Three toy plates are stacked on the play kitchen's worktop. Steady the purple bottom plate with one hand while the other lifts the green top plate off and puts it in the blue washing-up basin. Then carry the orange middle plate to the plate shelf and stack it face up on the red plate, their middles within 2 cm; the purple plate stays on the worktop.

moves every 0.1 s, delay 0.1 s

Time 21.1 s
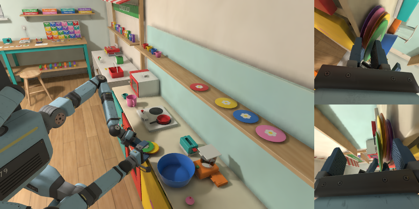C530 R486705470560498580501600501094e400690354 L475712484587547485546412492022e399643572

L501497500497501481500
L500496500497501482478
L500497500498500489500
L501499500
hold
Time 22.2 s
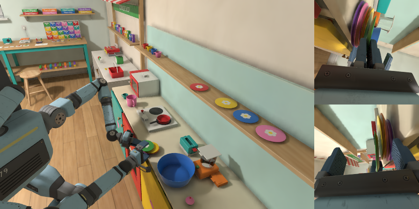C530 R486705470560498580501600501093e400690354 L475708485596524483524403496006e399645572

L496480501
L497487500
hold
L500500500
hold
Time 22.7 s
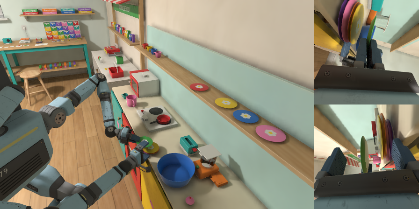C530 R486705470560498580501600501093e400690354 L474702485596524483524403496006e398638572

R499500499
R493500491 L500499500
R486498481e494519473 L501497499
R479496471e503495457 L507494494501500502500
R474495465e509473447 L513491488501499504500
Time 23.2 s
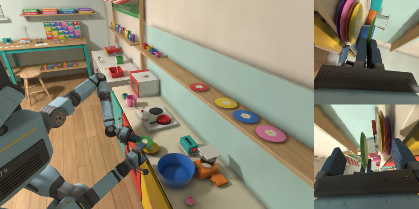C530 R481704463560498580501600501094e399693342 L475701484595525483525403495006e398639572

R471495461498500501500e510458446 L519488482500499505500
R469495459496501503500e508449449 L524484478500499506500
R470495458495503505500e504444454 L526482477501499507500
R470495457494503506500e500444460 L527482476501499508500
R470495457493503506500e495448462 L527483474501500508500
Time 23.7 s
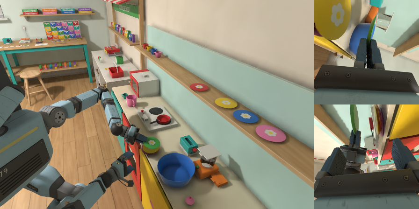C530 R464701440563508577494600494094e402665315 L488692472591538486538407495006e403673568

R470495457493503506500e492451466 L527484473501500507500
R469494458494503506500 L528485473501499507500
R469494458494503506500e486453471 L528487472501499509500
R470494457493504506500 L530489470502499511500
R470493457493504506500 L533489469502499513500
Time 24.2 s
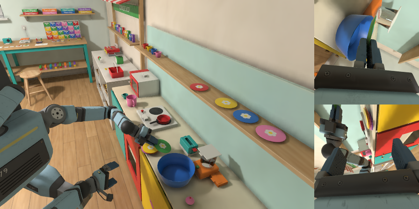C530 R446698416566525571482597483094e395639298 L504684456583554488553416493006e424694545

R470494457494503506500e477461473 L534491467502498514500
R470495457494503505500e475461475 L534494467502498515500
R472495461494503505500 L532495468502499514500
R475495466494503505500 L528495472501499512500
R481496474496502504500 L522497479501498509500
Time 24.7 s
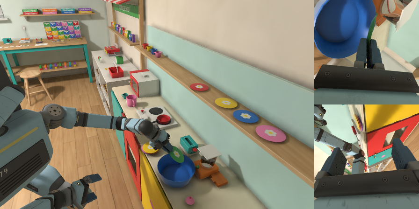C530 R430696394567539563471592473094e382620284 L522680438566575492574434492006e444694515

R488497483497501502500 L516499486501499507500
R495499491498501501500 L509500493
R498500498
hold
hold
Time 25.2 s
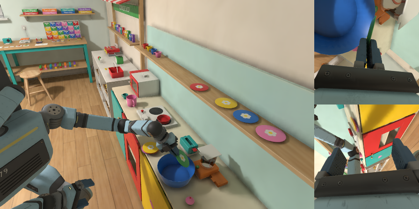C530 R427695389567542561469591471094e378617282 L527680434561579494578438492006e448692508

L500500500
hold
L500504500
L500514501500500501500
L500524502
L500531502
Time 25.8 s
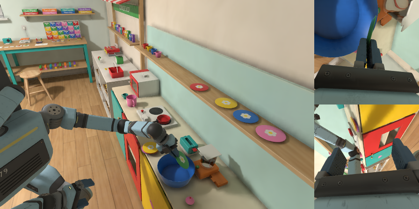C530 R427695389567542561469591471094e378617282 L527686434560579494579439492006e446694509

L499532502
L499527501500500501500
L499521501
L500516501
L500512500
